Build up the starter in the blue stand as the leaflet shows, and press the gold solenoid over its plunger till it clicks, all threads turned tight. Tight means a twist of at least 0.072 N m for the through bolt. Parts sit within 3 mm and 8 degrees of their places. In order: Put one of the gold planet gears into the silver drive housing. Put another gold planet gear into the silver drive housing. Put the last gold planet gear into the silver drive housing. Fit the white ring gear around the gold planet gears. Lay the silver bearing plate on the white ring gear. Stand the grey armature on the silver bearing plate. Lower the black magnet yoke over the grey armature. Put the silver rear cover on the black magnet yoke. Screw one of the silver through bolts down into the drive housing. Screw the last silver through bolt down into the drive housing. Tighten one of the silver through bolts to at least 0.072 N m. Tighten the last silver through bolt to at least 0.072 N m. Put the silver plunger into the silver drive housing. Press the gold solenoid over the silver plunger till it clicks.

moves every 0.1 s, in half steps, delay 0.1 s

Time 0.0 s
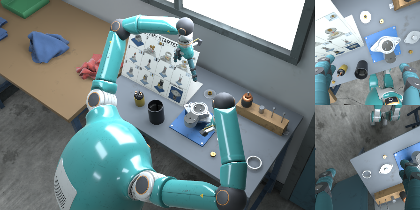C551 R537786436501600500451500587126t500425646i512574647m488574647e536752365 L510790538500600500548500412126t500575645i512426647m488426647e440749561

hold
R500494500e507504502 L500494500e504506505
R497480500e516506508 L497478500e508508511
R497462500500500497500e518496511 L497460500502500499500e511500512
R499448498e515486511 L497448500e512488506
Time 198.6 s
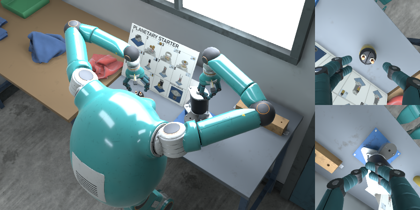C551 R534804511501600501400501498000t500492645i512504645m488510645e574759448 L450834551500600500400500497062t500540646i512461647m488461647e382763582

R492502503500618500500e498484501
R494502505500618500500t500504498e498482501
R494502505501620502500e497486502
R495502506501620502500e498490504
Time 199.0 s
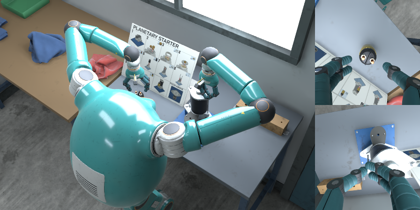C551 R533804511501600501435500576000t500492645i512504645m488509646e573756449 L450834550500600500400500497062t500540646i512461647m488461647e382763582

R494502509501618502500e496488505
R497502510500620500500e496488505
R500500510500620500500e497488502
R503502510501620502500e497490502
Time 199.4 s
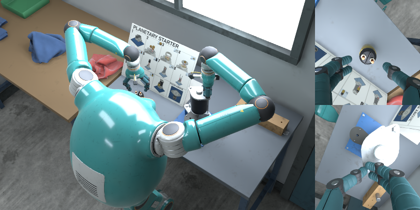C551 R532804512501600500518500598000t500491645i512504645m488509646e572753449 L449834550500600500400500497062t500540646i512461647m488461647e382763582

R504502509501620502500e497488500
R506502508500620500500e497486500
R508502507500620500500
R506502505500620500500
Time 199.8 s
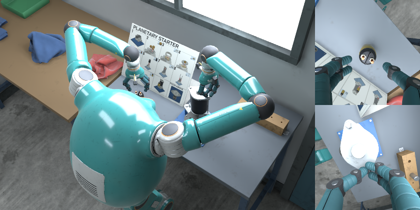C551 R532804513500600500587500549000t500492645i512504645m488509646e572751449 L449834550500600500400500497062t500540646i512461647m488461647e382763582

R508502504500620500500
R508502501500620500500
R506502498500618500500m500498499e497484492
R503502498500588500500
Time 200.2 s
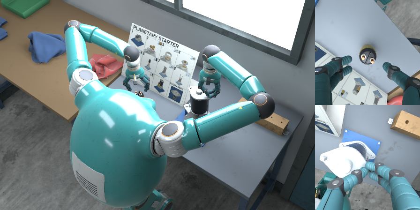C551 R534804513500600501593501463000t500494644i512504645m488510646e572749449 L450834551500600500400500497062t500540646i512461647m488461647e382763582

R502502499500542500500m500497499
R500502500
hold
hold
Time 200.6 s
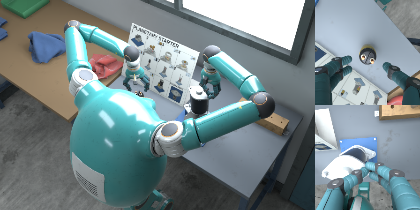C551 R534804513500600501578501438000t500494644i512504645m488511646e571747448 L449834550500600500400500497062t500540646i512461647m488461647e382763582

Rt500501500m500499500
R500500500t500499500i500501500m500501500
Rt500498500i500502500m500502500
Rt500497500i500503500m500503500
Rt500496500i500504500m500504500
Rt500494501i500507501m500505501
Rt500494501i500507501m500503500
Ri500506501m500500501
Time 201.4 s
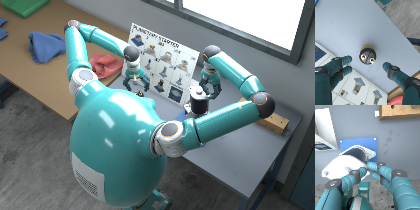C551 R534804513500600501578501438005t500489644i512508645m488514646e571747447 L450834551500600500400500497062t500540646i512461647m488461647e382763582

Rt500497501
Rm500499500
R498500501500470500500i500501500
R497500502500422500500
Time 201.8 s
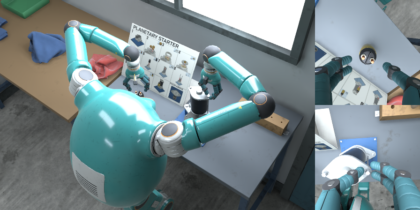C551 R534804513500600501578501438013t500485645i512514646m488515647e571747447 L450834551500600500400500497062t500540646i512461647m488461647e382763582

R494500502500390500500
R496500501502382499500
R494500499502380499500e501508504
R493500498500380500500
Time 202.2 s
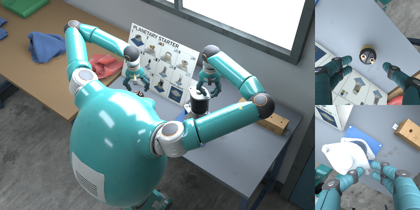C551 R533804514500600501600500504013t500484646i512514646m488515646e572750449 L450834551500600500400500497062t500540646i512461647m488461647e382763582

R495500496500380500500
R496500495500382500500
R496502495500382500500
R496500495500380500500e503508500
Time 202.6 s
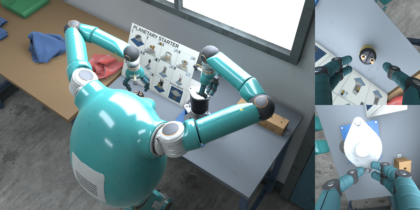C551 R532804513500600501561499580013t500484646i512514646m488515646e572753449 L449834551500600500400500497062t500540646i512461647m488461647e382763582

R499500496500380500500
R501500494500380500500
R502500493500380500500
R504500495502380499500e502508496
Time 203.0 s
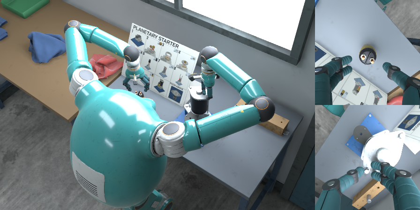C551 R532804512500600500476500597013t500484646i512514646m488515646e573755449 L449834551500600500400500497062t500540646i512461647m488461647e382763582

R505500496502380499500
R505500496500382500500
R505502496500382500500
R504502499500380500500
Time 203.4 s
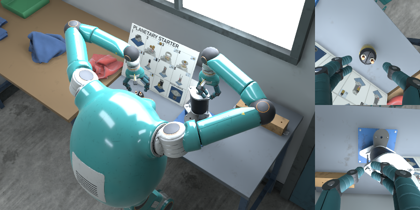C551 R533804511500600501410500543013t500484646i512514646m488515646e574758448 L449834551500600500400500497062t500540646i512461647m488461647e382763582

R506500501500380500500e500508500
R507500502500380500500t500501500
R505500504502380499500t500505500i500496500m500496500
R505502504500380500500
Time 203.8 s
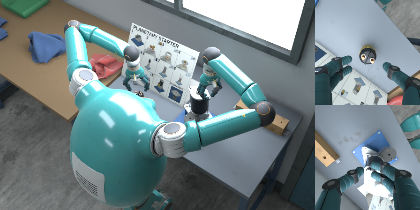C551 R534804511500600501410500457013t500485646i512514646m488515646e574760448 L450834551500600500400500497062t500540646i512461647m488461647e382763582

R504500505499380498500t500505500i500496500m500496500
R502500506502382499500t500505500i500496500m500501500e499506506
R501502504500382500500t500505500i500496500m500501500
R501502504500382500500t500504500i500496500
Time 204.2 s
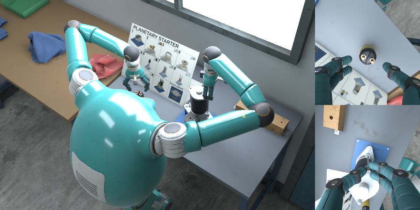C551 R534804512500600501476501403003t500491646i512510646m488512647e574763450 L449834551500600500400500497062t500540646i512461647m488461647e382763582

R501502504500410500500t500500499i500495500
R498500501500458500500t500503498i500499499m500497499
R499500498500520500500t500506497i500498498m500495498
R499500496500578500500
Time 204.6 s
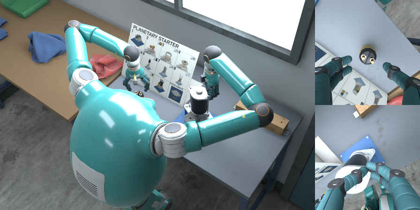C551 R535804513500600500537500407000t500492645i512506646m488513647e574765451 L450834551500600500400500497062t500540646i512461647m488461647e382763582

R500502493500610500500e502484489
R498502494500618500500
R496502495500620500500i500499500
R496502495500620500500
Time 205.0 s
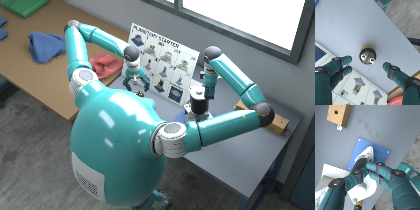C551 R535804512500600501468501405000t500495644i512505645m488511646e574763449 L450834551500600500400500497062t500540646i512461647m488461647e382763582

R495502496500620500500m500498500
R493502498500620500500e499484496
R492502499498618501500
R491502501500618503500
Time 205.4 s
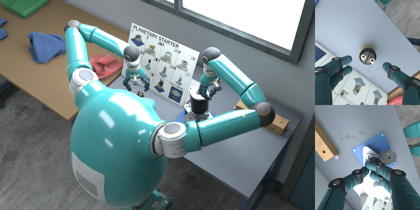C551 R534804511501600501406501465000t500495644i512506645m488511646e574760448 L450834550500600500400500497062t500540646i512461647m488461647e382763582

R492502503501620502500
R492502503500620500500
R492502506500620500500e496484505
R493502508500620500500e496482505
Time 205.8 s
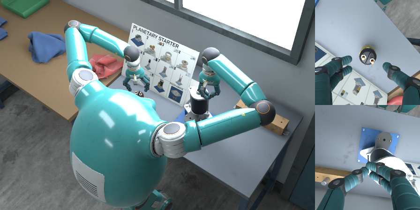C551 R533804510500600501414500550000t500494644i512505645m488511646e573758448 L450834550500600500400500497062t500540646i512461647m488461647e382763582

R494502509501620502500e496486505
R497502512501620502500m500498499e496488505
R499502513500618500500
R501502512500618500500
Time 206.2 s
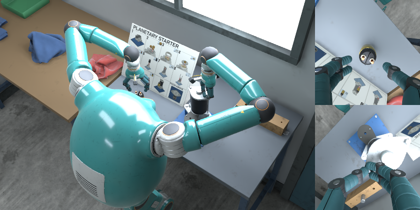C551 R532804511500600500484500599000t500494645i512505645m488510646e573754449 L449834550500600500400500497062t500540646i512461647m488461647e382763582

R503502510502620499500
R507502510502620499500
R507502510500620500500e498484497
R508502507500620500500
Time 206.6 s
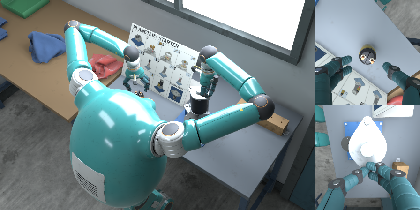C551 R532804513500600500566500575000t500494645i512505645m488509645e572752450 L449834550500600500400500497062t500540646i512461647m488461647e382763582

R508502504502620499500
R508504501500620500500t500504499m500499500
R509502499500620500500t500503499
R508502497500618500500e499484491
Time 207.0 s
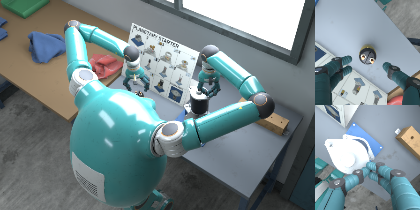C551 R533804514500600501600500496000t500496644i512505645m488509645e572749449 L449834551500600500400500497062t500540646i512461647m488461647e382763582

R505502496500588500500i500498500
R502502499500542500500
hold
R500502500
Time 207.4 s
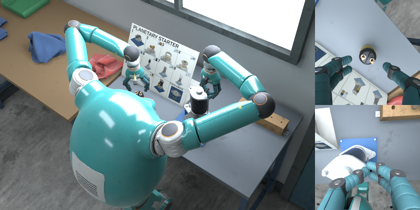C551 R534804513500600501579501438000t500496644i512506646m488509645e571747448 L449834551500600500400500497062t500540646i512461647m488461647e382763582

hold
Rt500501500i500499500m500499500
Rt500499500i500501500m500501500
R500500500t500498500i500502500m500502500
Rt500497500i500503500m500503500
Rt500496500i500504500m500504500
Rt500490500i500507500m500506500
Rt500489501m500503501
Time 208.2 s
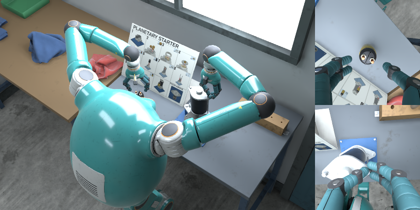C551 R534804513500600501579500438000t500493644i512508646m488512645e571747448 L450834551500600500400500497062t500540646i512461647m488461647e382763582

Rt500493501m500501501
Ri500503501
hold
R498500501500470500500
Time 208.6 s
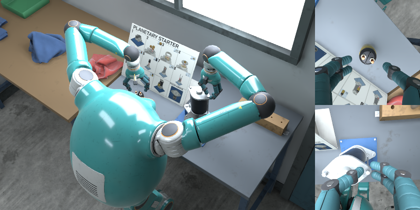C551 R534804513500600501579500438013t500484645i512514646m488515646e571747448 L450834551500600500400500497062t500540646i512461647m488461647e382763582

R496500501500422500500
R494502502500390500500
R494502502500382500500i500499500
R496500501500380500500t500504500i500495500m500496500e501508504
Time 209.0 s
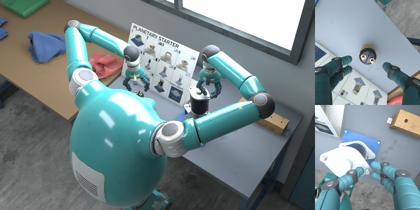C551 R533804513500600501598500482014t500484645i512515647m488515646e572749449 L450834551500600500400500497062t500540646i512461647m488461647e382763582

R496500498500380500500
R495500496500380500500t500504500i500494499m500495500
R495502496500380500500t500504500i500494499m500495500
R496502495500380500500t500504500i500495500m500495500
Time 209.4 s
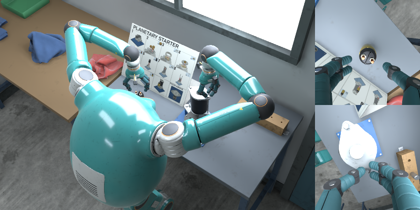C551 R532804513500600500576500565006t500488645i512510647m488511646e572752450 L449834550500600500400500497062t500540646i512461647m488461647e382763582

R498502494500382500500t500499500i500496500m500495500e504508495
R501502494500412500500t500501500i500501500m500499500
R503502498500460500500t500504498i500498498m500497498
R503502500500520500500t500506498
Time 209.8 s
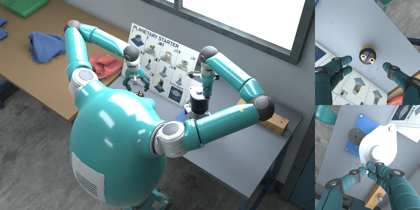C551 R532804512500600501507499600001t500489645i512506646m488508647e572754449 L449834551500600500400500497062t500540646i512461647m488461647e382763582

R502502503500578500500t500505498i500498499
R503502508500610500500
R505500506500618500500
R505500506500620500500e498484497
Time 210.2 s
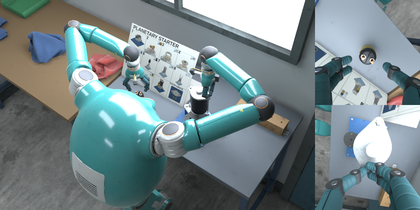C551 R532804512500600500548500588000t500491645i512504645m488507646e572753450 L449834550500600500400500497062t500540646i512461647m488461647e382763582

R506502505500620500500e498482497
R505502504500620500500e498484497
R506502501500620500500
R506502498500620500500
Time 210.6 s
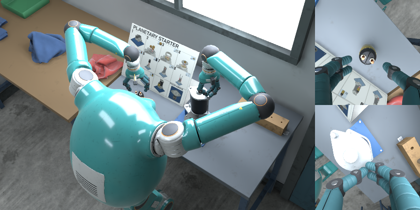C551 R533804513500600500598500518000t500493644i512504645m488507646e572750449 L449834550500600500400500497062t500540646i512461647m488461647e382763582

R505502496500618500500
R502502499500590500500
R500502500500542500500
Rm500497499
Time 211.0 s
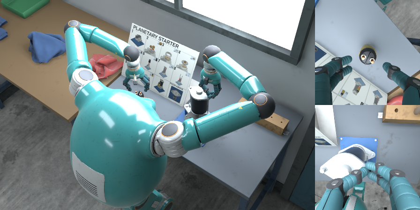C551 R534804513500600501581500442000t500493644i512504645m488507646e572748448 L450834550500600500400500497062t500540646i512461647m488461647e382763582

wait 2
Rt500499500i500501500m500498499
R498500501t500496501i500505501m500502500
Rt500492502i500509502m500506501
Rt500492502i500510501m500507501
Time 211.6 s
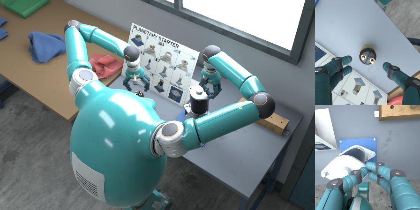C551 R534804513500600501579500438000t500492644i512505645m488508646e571748448 L450834550500600500400500497062t500540646i512461647m488461647e382763582

Rt500494501i500507501m500506501
hold
Rm500501500
hold
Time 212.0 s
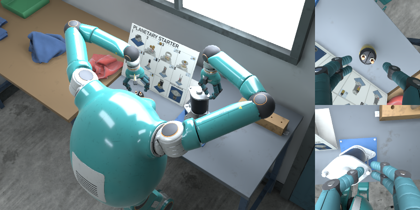C551 R534804513500600501579500438014t500484645i512515647m488515647e571748448 L450834551500600500400500497062t500540646i512461647m488461647e382763582

R500496500500484500500
R498488501500458500500
R496482501500442500500
R496476501500436500500e497490502
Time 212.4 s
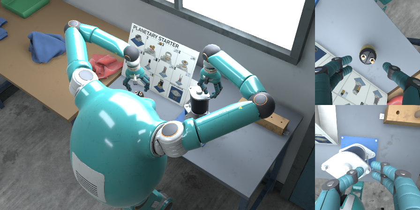C551 R534802513500600501590500455014t500484645i512515647m488515647e571748448 L450834551500600500400500497062t500540646i512461647m488461647e382763582

R494478505500436500500
R487486509500436500500
R476496515500436500500
R466500522500436500500
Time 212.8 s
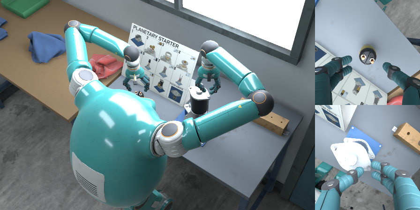C551 R532799515500600501600500502014t500484645i512515647m488515647e571747450 L449834550500600500400500497062t500540646i512461647m488461647e382763582

R458500528500436500500
R452500533500436500500
R450500534500438500500
R452500533500438500500
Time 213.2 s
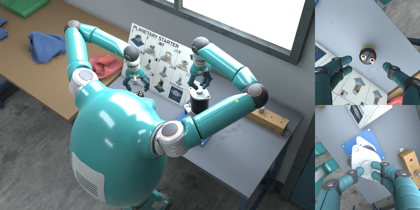C551 R522799521500600500588499548014t500484645i512515647m488515647e568749460 L449834551500600500400500497062t500540646i512461647m488461647e382763582

R458500528501436502500e479502543
R465500523501436502500
R475500513500436500500
R486502505500436500500
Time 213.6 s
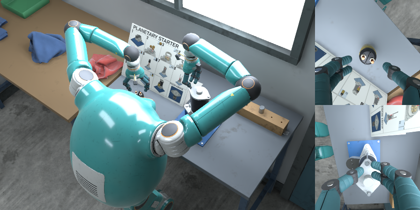C551 R514799526500600500556500583014t500484645i512515647m488515647e564750470 L449834551500600500400500497062t500540646i512461647m488461647e382763582

R496510501500436500500
R499520498500436500500i500499500m500499500
R500524497500436500500t500505500i500495500m500495500
R499526496500438500500
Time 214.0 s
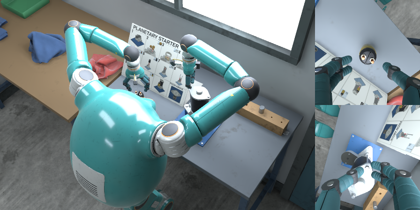C551 R513801527500600500512500599013t500484645i512515647m488515647e563753472 L450834550500600500400500497062t500540646i512461647m488461647e382763582

R499518496501454502500t500505500i500495500m500495500
R500508500501478502500t500505500i500494500m500495500
Rt500502500i500494500m500495500
Rt500501500i500499500m500499500
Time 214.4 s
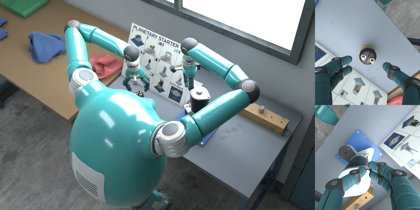C551 R513804526500600501484499599002t500489646i512508647m488510647e564757472 L450834550500600500400500497062t500540646i512461647m488461647e382763582

R500502500t500505498i500498498m500496498
Rt500506497i500498498
R501502502500532500500t500507497i500497498m500495498e499490498
R501502504500578500500
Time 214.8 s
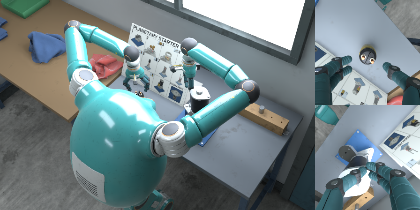C551 R513805526500600501487499599000t500490645i512505645m488509647e564757472 L449834550500600500400500497062t500540646i512461647m488461647e382763582

R502500506500608500500m500494498
R503502508500618500500i500499500
R505502506500620500500
R505502504500620500500e498482497
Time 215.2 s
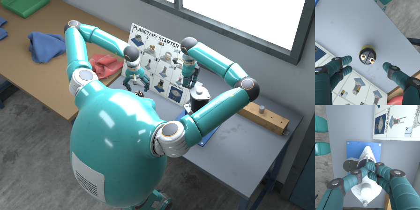C551 R513804527500600501561499579000t500493644i512504645m488507646e563754472 L449834550500600500400500497062t500540646i512461647m488461647e382763582

R507502502498622501500
R506504501498620501500
R504504499500620500500
R504504499500620500500m500497499e500480493
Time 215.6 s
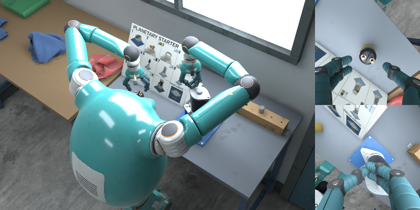C551 R514804528500600501600500503000t500494644i512504645m488507646e563751471 L450834550500600500400500497062t500540646i512461647m488461647e382763582

R503504498500590500500
R502504499500542500500
hold
hold
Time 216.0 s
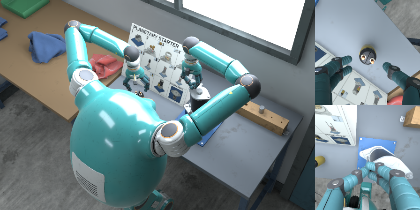C551 R515804528500600501588500452000t500494644i512504645m488507646e563748470 L450834550500600500400500497062t500540646i512461647m488461647e382763582

R500500500500500500500
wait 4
R500500500
hold
hold
hold
Rt500501500m500498499
Ri500499500m500499500
Rt500499500i500501500m500501500
Rt500497500i500503500m500503500
Rt500496500i500504500m500504500
